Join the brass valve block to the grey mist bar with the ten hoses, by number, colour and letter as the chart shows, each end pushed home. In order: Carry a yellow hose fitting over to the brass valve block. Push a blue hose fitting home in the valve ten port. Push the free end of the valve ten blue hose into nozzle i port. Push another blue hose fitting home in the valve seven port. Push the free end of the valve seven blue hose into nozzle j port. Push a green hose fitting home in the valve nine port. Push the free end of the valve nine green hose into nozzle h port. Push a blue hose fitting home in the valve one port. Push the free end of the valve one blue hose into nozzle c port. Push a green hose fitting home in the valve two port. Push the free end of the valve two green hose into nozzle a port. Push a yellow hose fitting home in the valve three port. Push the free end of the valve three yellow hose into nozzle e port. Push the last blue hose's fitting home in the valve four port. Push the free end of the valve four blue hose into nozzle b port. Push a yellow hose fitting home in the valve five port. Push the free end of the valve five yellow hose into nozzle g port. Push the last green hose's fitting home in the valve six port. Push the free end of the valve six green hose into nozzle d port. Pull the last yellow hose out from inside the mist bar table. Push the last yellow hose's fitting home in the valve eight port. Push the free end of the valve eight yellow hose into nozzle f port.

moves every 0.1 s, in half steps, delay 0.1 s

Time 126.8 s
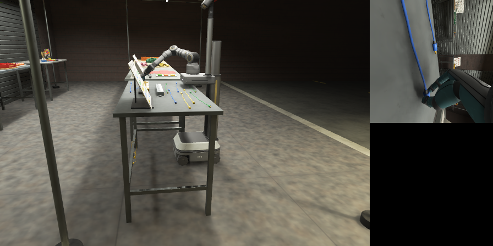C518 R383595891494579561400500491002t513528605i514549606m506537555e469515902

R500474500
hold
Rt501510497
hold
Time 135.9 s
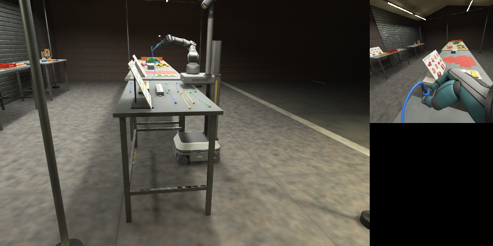C518 R416515890425564488484500599003t513528605i513549606m506537554e514502921

hold
Rt501510497i501490497e507492497
Rt501511497i502489497e527460480
Rm500500499e549428459
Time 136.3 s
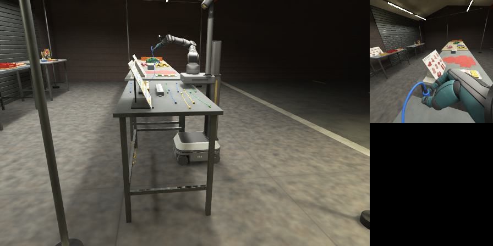C518 R416515890425564488484500599003t513528605i513549606m506538554e514502921

Re562404437
R500500500e565400421
Rt502512496i502487496e560404408
Rt502514495i502485494e553410401
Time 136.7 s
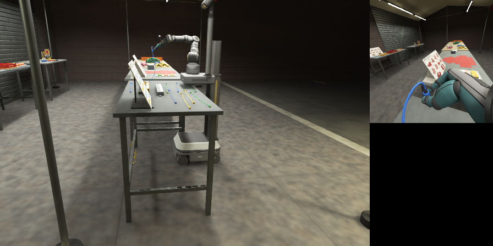C518 R416515890424564488484500599003t513528605i514549606m506538553e522490914

Rt502516494i503483493e544420395
Rt501513496i502487495m500500499e537430392
Rt501511496i501490496e528440393
Re522450396
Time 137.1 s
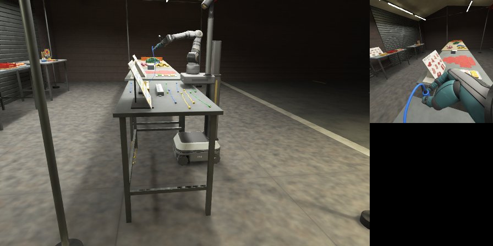C518 R416514890424564488484500599002t513528604i515549606m506538553e530477898

Re515460403
Rt503510497e510468408
Re507476416
Re502480421
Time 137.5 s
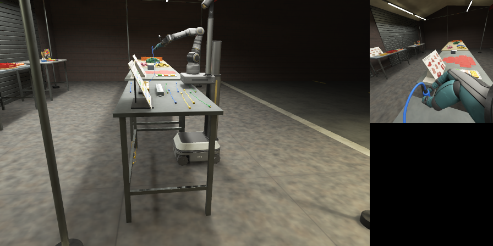C518 R416514890424564488484500599003t513528604i514549606m506538552e533470883

Re501486427
Re498488433
R498502502e497492437
Re495494441
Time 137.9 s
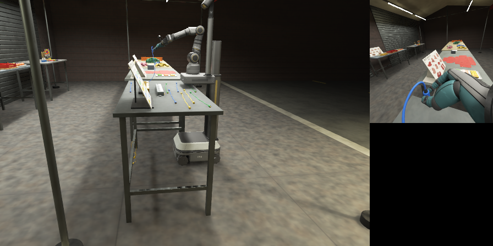C518 R416514890424564488484500599003t514528604i514549606m506538552e533468871

Re494496445
Re494498446
Re494500446
Re492500448
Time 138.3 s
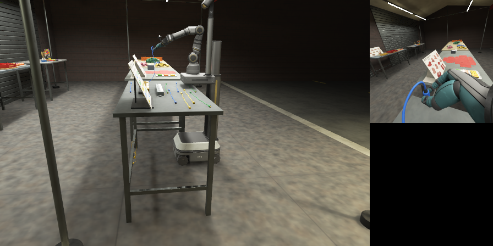C518 R416515890424564488484500599003t514528604i514549606m506538552e533467862

R497496495
R496488485e500502474
R493496454500498500500e501502482
R487514411500494500500
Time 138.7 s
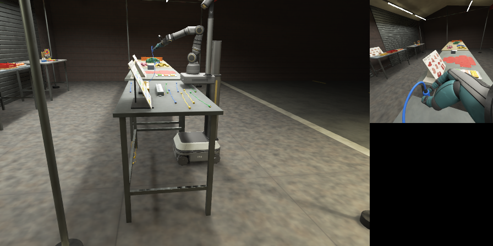C518 R416514889424564488484500599003t514528604i514549606m506538552e532467856

R482544376500490500500
R479568355500482500500
R481574370500480502500t500511497i501489497
R487560401500482502500
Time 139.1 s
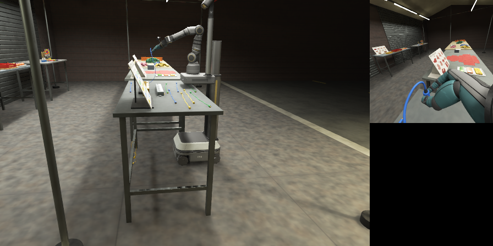C518 R414520871425564484478499598003t514528604i514549606m506538552e531467854

R490544432498486502500t501513496i502487496
R493532452498490500500t501510497i502489496
R494528461498490500500
R494526463500492500500
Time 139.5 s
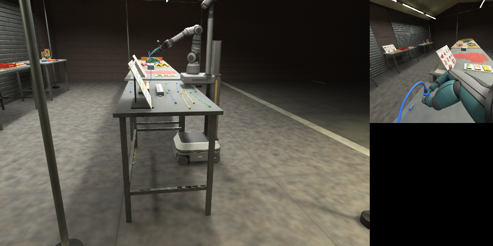C518 R413527860426564479472499596003t513528604i513549606m506538552e527466853

R494522463500492502500e487500490
R494520463500492502500e496508457
R492524456500490502500e506524404
R492538446500488500500e506542365
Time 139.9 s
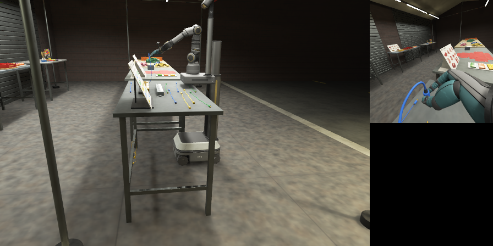C518 R412530853426563475467499594003t513528604i513549606m506538552e525466852

R489552436500486500500e500556350
R488562429500484498500t501513496i502487496e495566358
R485572413500480498500t501515495i502485495
R484584392502476500500t502516494i503483494
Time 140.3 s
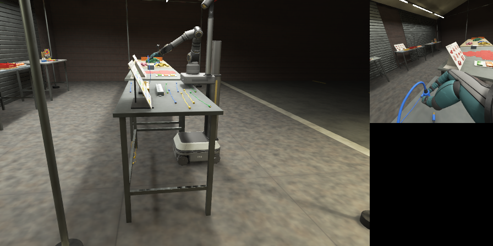C518 R411536844427562470462499592003t513528604i513550606m506538552e526473831

R481598370502472500500t502518493i503481492
R479608359502470502500t503520492i504479491
R480618364500472500500t503520492i499478490e489622409
R482626376500474500500t507519492i496479489e485620427
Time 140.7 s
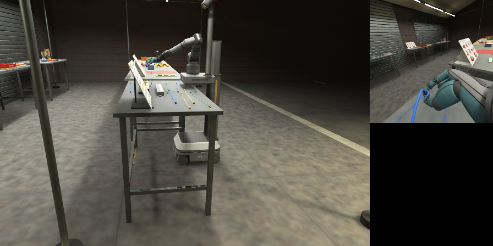C518 R408551823432562461448497585000t509530603i519548606m506538552e525489811

R488622407500480500500t509519492i501478490e484606445
R493608442e486592459
R496582475t508521492i503480491
R499558494
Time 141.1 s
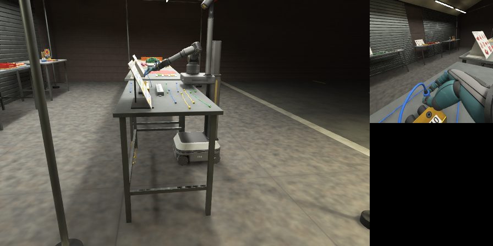C518 R407569808436562454440497580002t513528604i514549606m506538552e523507801

R500534500t503515495i502485495
R500518502t501510497i501491497
hold
Ri502489496
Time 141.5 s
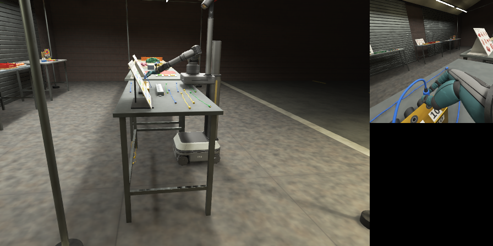C518 R407575807436562454439497579003t516528604i513550606m506538552e522514799

hold
hold
R498502502506500503500
R498508502511500506500
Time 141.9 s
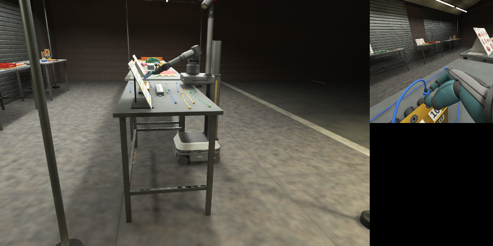C518 R407576807437562454439497579003t515528604i513549606m506538552e522514799

R498510502513500508500
R497510504513500508500t499511497
R497510504
R499512504
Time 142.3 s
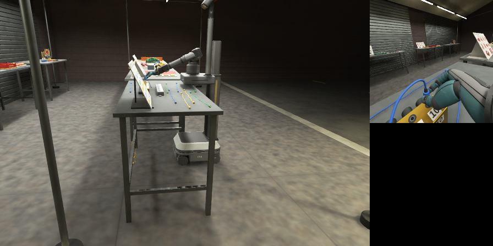C518 R406577808434562458440490579003t515528605i513549606m506538552e524519798

R500512502e500510498
R500512502e496506499
Re496502499
R498506502
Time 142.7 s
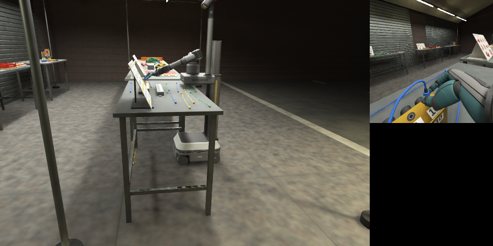C518 R406579808434562458440488579003t514528605i513549606m506538552e525522797

Rt500512496i502489496
Rt500514495i502486495
Rt500516494i503484494
Rt500517493i503482493
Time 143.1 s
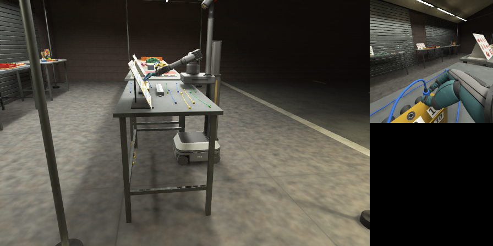C518 R406579808434562458440488579002t515528604i513549606m506538552e525522797

Rt500520492i504479491
R497504504t500521491i503478490
R497508504t500520492
R498512502
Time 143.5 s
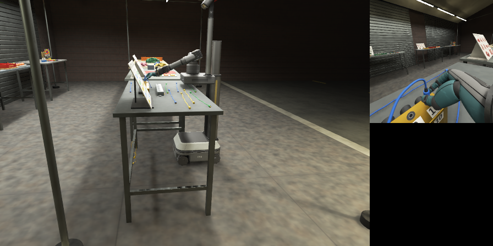C518 R406579808434562458440488579002t515529604i513549606m506538552e525522797

R498512502
R498512502
hold
hold
